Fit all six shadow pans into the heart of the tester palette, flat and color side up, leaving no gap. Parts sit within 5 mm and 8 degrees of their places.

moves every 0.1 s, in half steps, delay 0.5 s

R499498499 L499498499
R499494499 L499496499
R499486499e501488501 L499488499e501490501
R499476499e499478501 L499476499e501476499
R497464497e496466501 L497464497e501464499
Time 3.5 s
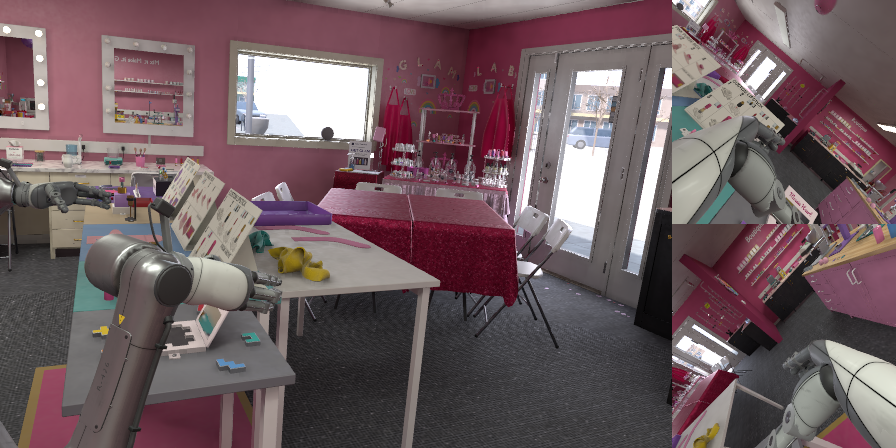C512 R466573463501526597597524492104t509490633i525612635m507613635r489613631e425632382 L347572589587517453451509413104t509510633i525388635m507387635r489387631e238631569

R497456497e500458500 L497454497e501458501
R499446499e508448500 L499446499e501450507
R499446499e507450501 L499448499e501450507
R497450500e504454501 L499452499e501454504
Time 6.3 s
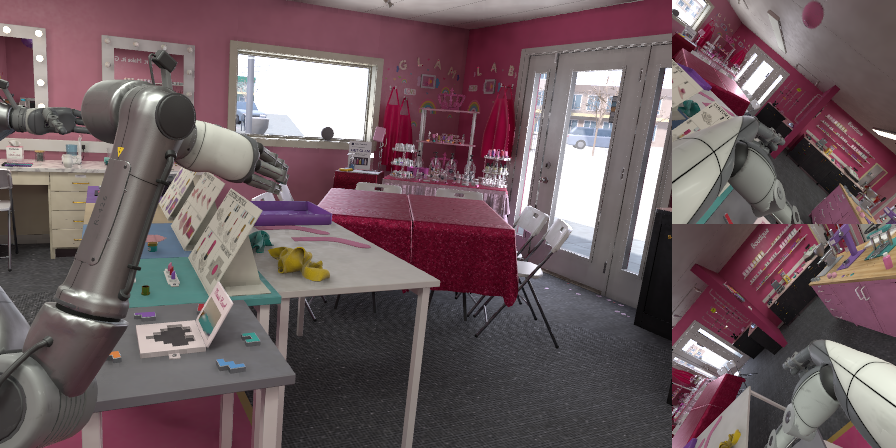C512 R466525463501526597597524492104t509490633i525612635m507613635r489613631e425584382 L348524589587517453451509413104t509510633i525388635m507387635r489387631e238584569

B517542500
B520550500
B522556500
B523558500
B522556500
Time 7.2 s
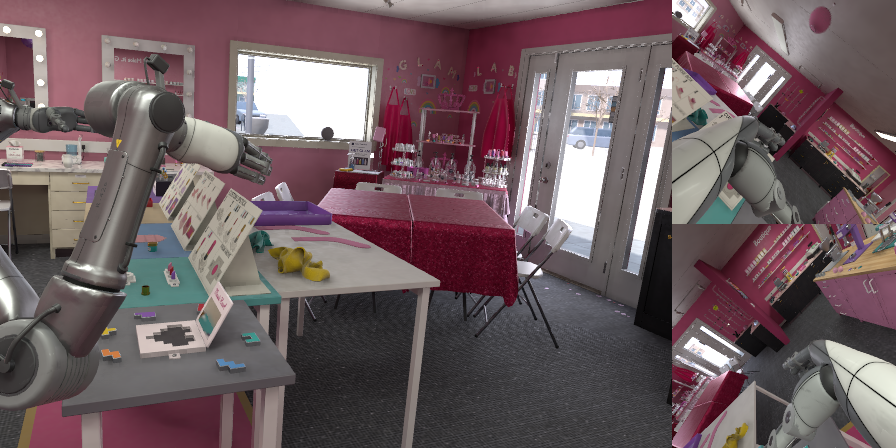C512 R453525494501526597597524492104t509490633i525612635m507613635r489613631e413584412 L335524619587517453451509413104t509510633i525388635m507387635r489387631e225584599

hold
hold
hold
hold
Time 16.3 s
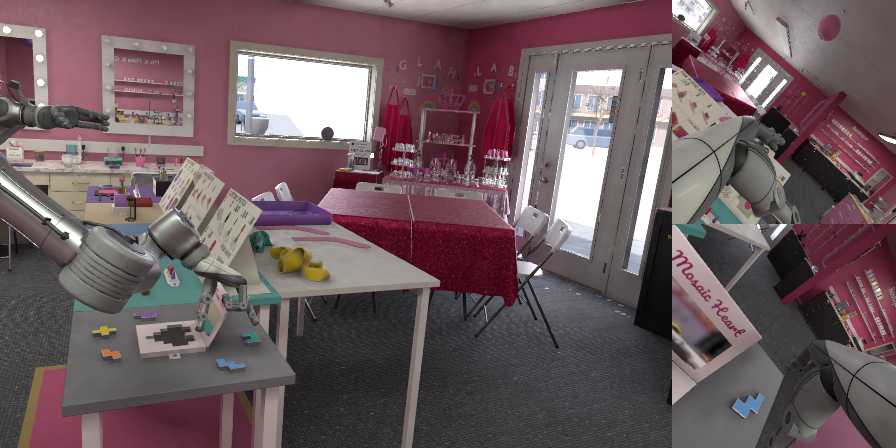C512 R450621527514594469591500543073t509490633i516612634m506547580r489543572e420567443 L326524639587517453451509413104t509510633i525388635m507387635r489387631e217584620

R500538497503500497500t501509500i500490500
R500516497t501509500i500496500
R499504499t501508500i500496500
Rt500504500i501493500r500500499
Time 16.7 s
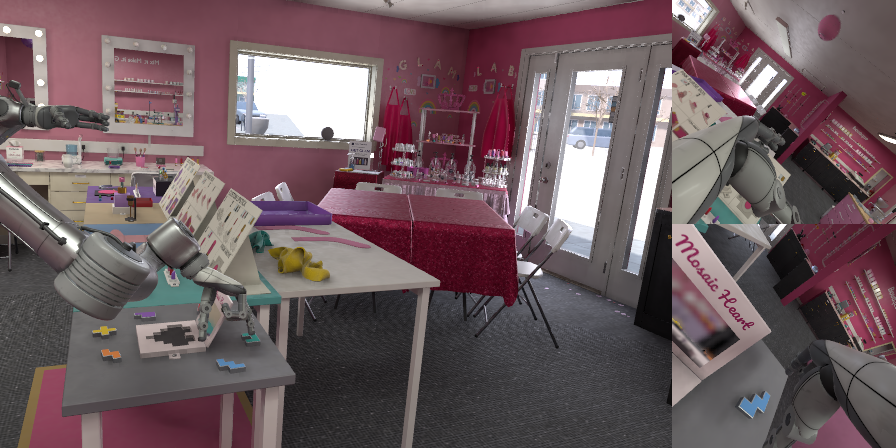C512 R450630527516594470591498542058t510499634i516601636m506547580r489543572e417573443 L326524639587517453451509413104t509510633i525388635m507387635r489387631e217584620

Rt500498500i500499500r500500499
R499500499t500500499i500498500r500499500e504496504
R499514499t500501500i499497500r500500501e501500504
R500526497i500495500
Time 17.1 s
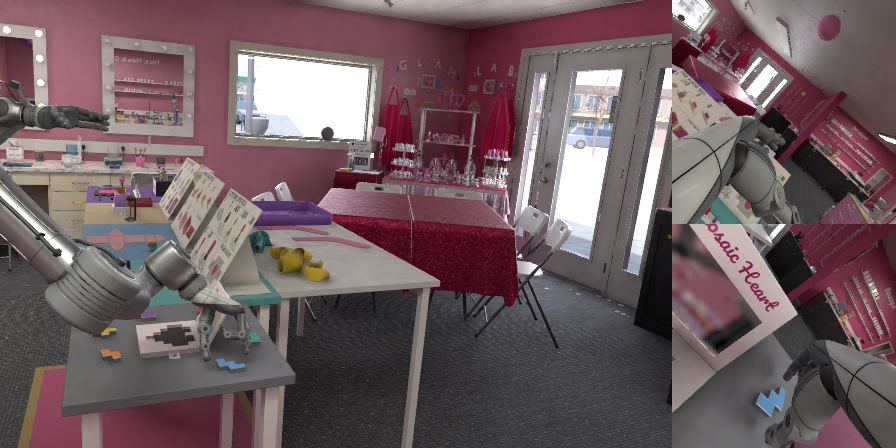C512 R451637527517594471591496542041t512512634i516591636m506547580r489543572e415576443 L326524639587517453451509413104t509510633i525388635m507387635r489387631e217584620

R499526499t501504500i500495500
R499518499t500503500i500494500
Ri500494500
Rt500502500i500494500
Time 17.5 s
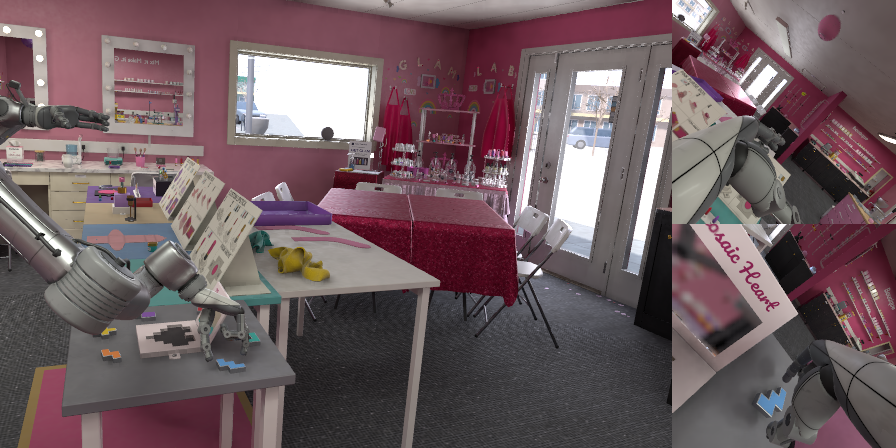C512 R451639527517594471591496542038t512512634i516586636m506547580r489543571e416575443 L326524639587517453451509413104t509510633i525388635m507387635r489387631e217584620

Rt501503500i500494500
Rt501504500i500494500
Rt501505500i500494500
Rt501505500i500494500
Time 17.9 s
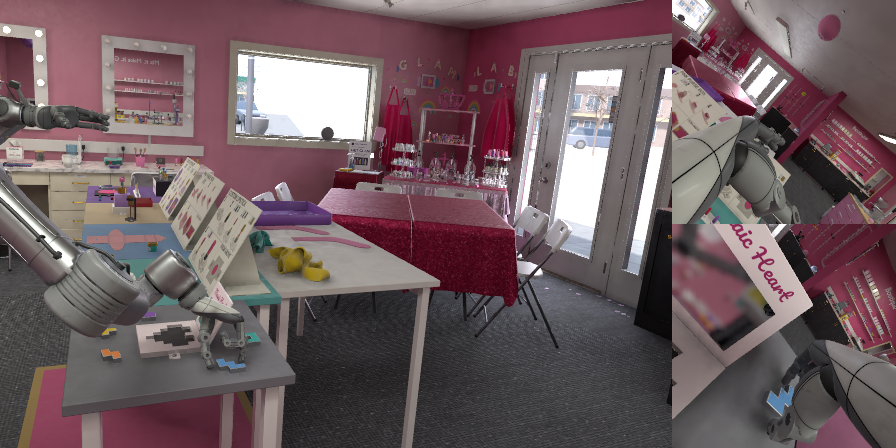C512 R451643527517594471591496542032t513515634i516580636m506547580r489543572e415577443 L326524639587517453451509413104t509510633i525388635m507387635r489387631e217584619

Rt501506500i500494500
Rt501506500i500493500
R499498499t500502500i500497499
R497488497t501507499i501493498m500500499r500500498
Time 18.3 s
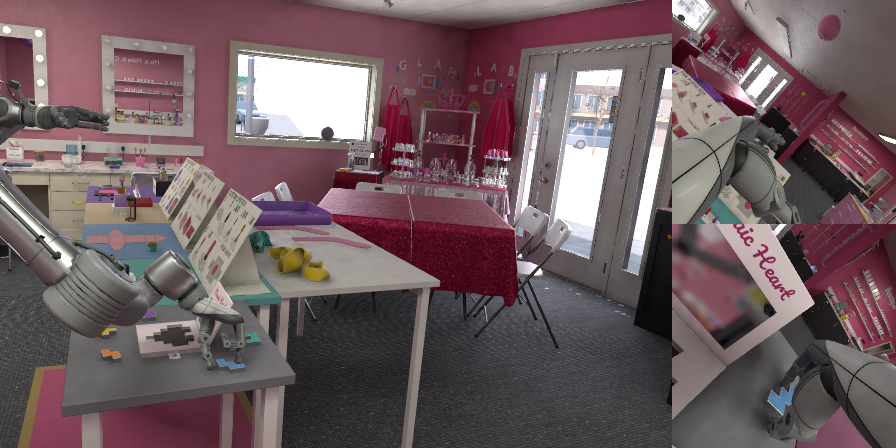C512 R451643527517594471591496542027t513517634i517573636m507546580r489543572e415577443 L326524639587517453451509413104t509510633i525388635m507387635r489387631e217584619

R491476497499494499500t500508499m500500496r500500497
R472466500499476499500t500506499i500495499r500500497
R453462502500456500500t500505499m500500497r500500497
R445468502501438501500t500505499m500500497r500500497e511448446
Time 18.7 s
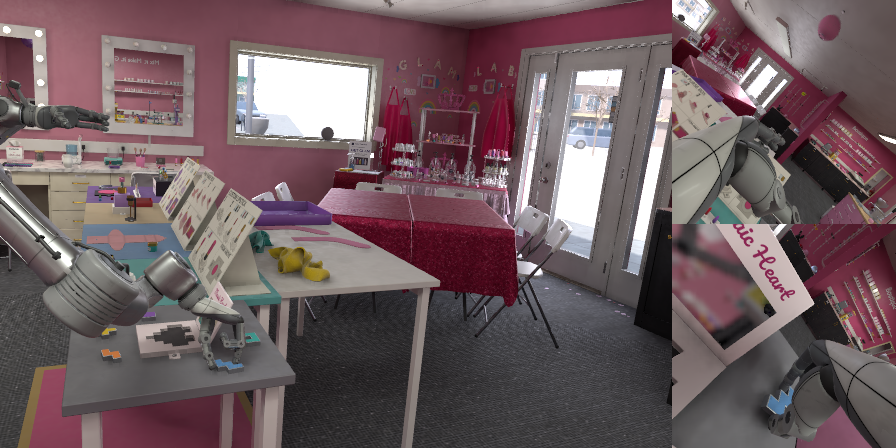C512 R451643527517594471591497542021t514520634i516568636m507547580r489543572e415577443 L326524639587517453451509413104t509510633i525388635m507387635r489387631e217584619

R445476502501426501500t500505499i501495498r500501497e511436440
R452482503501420501500t500506499i501494498e509430445
R460486503501418501500t500507499m500500498r500501498e509428453
R466492503500418503500t500508499i501494498m500501498
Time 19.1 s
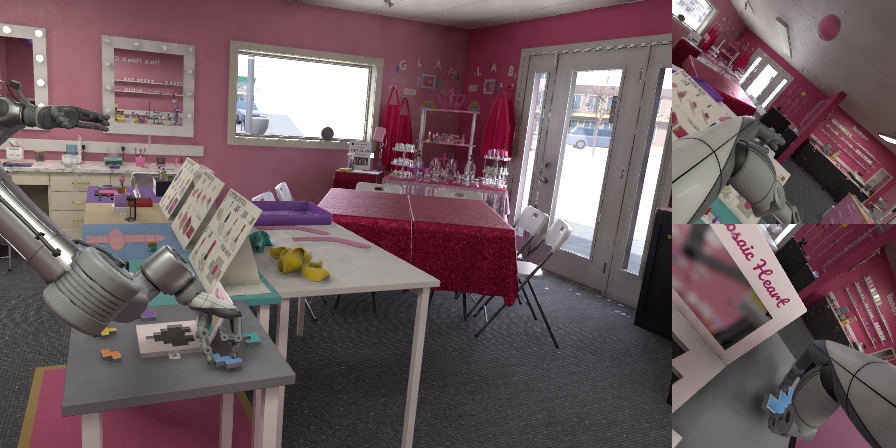C512 R445636527523594474582496557021t514520634i516568636m507547576r489543568e416573438 L326524639587517453451509413104t509510633i525388635m507387635r489387631e217584619

R469492503500418503500t500509499i501493498m500501498r500501498
R475492503501418504500t500509499m500501498r500501498
R476496502501420504500t500508499m500500498
R480496503501424504500t500508499
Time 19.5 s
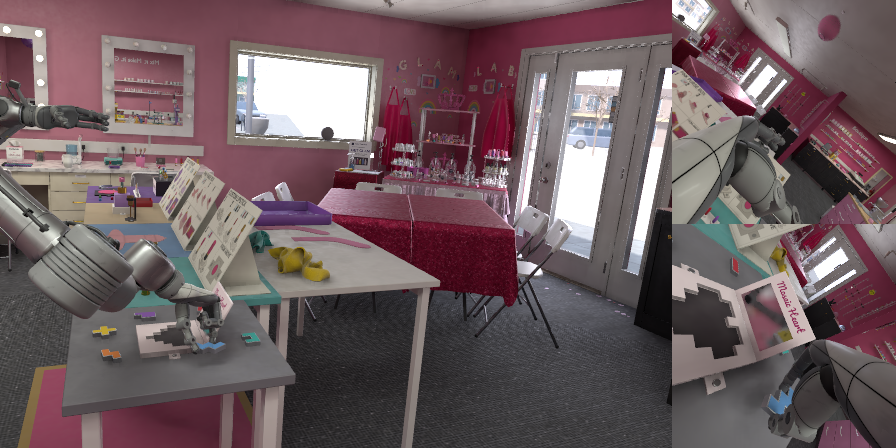C512 R436632529534594490538496592021t514520634i517567635m507547574r489545565e418559427 L326524639587517453451509413104t509510633i525388635m507387635r489387631e217584620

R482498504500428503500
R483498506501434501500
R485498507501436501500
R485498507500436503500e542416611
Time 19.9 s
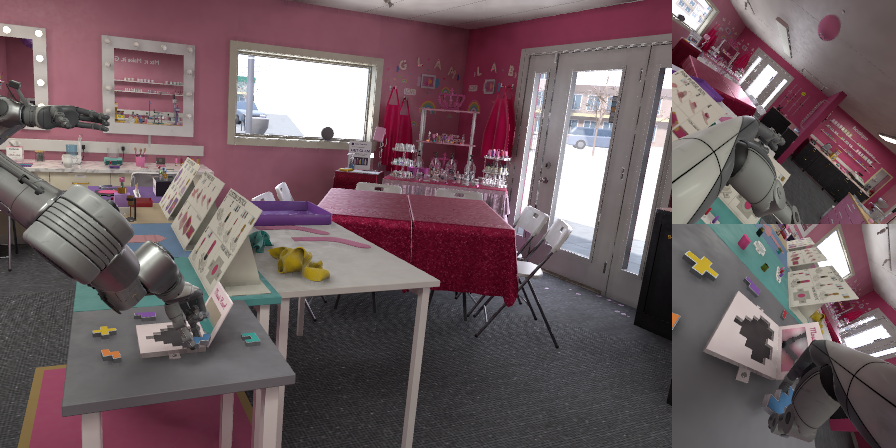C512 R430632531533594509480497598021t514521634i517567635m507548571r489546563e421544425 L326524639587517453451509413104t509510633i525388635m507387635r489387631e217584620

R486500509499430501500
R482502513496422501500e527460627
R479502521496420501500e520488614
R473508527496420501500e511518603 Le501500499
